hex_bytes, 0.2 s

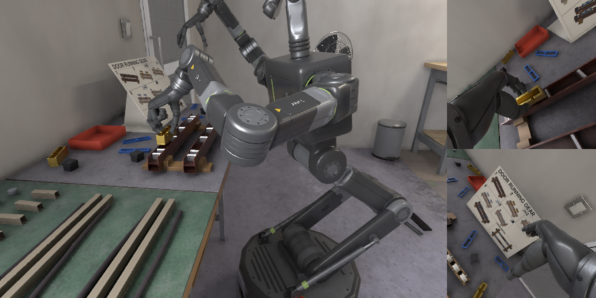R -141 33 1345, 0 100 0, -98 0 -22, 96, tips 15 -12 123, 21 106 124, 4 106 125, -13 107 122, -28 104 102. L -181 254 776, -3 100 0, 99 3 -15, 19, tips 15 -29 124, 24 -63 125, 7 -64 125, -10 -42 56, -22 -41 51. Base. Camera 1196, -1 38 92, 100 3 0

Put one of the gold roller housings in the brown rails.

8008008008008008000008008008008008008008008008008008008008008008007FD8138348DD7F3812F43800800800800800800800800800800800800800800800800800800
